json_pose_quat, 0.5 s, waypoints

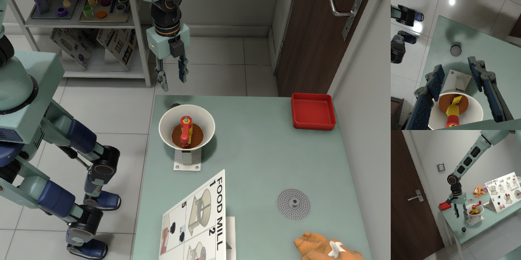R 442 150 157, 1 0 -100, 75 66 0, 50. Camera 614 -530 888, -9 57 -82, 99 14 -2
{"arm": {"position": [0.442, 0.150, 0.157], "rotation": [0.004, 0.415, 0.910, 0.001], "gripper": 0.050}}

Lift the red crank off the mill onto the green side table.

{"arm": {"position": [0.471, 0.084, 0.227], "rotation": [-0.001, 0.540, 0.842, -0.004]}}
